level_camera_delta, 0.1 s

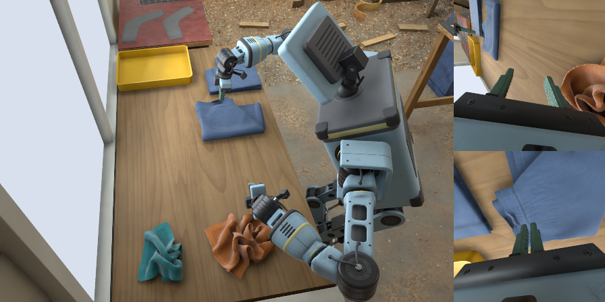R -26 1106 1312, -13 99 -1, 20 1 -98, 6. L 91 1078 740, -14 67 73, 13 75 -65, 60. Base. Camera 1198, 0 75 66, 100 0 0

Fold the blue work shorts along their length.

R491520504500500497494 B500500500
